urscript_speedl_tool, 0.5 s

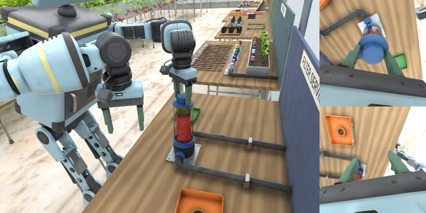R -113 331 513, 0 100 0, -100 0 -5, 72. L 60 382 769, 0 100 1, -50 -1 87, 60. Base. Camera 648, -3 47 88, 100 7 0

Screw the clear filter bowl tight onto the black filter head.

speedl(in_tool([0.000, 0.000, 0.000, 0.00, 0.00, 0.00]), a=5) # right
rq_move(88) # right
speedl(in_tool([-0.001, -0.001, 0.000, 0.00, 0.00, 0.22]), a=5) # left
rq_move(172) # left
set_base([0.000, 0.000, 0.000])
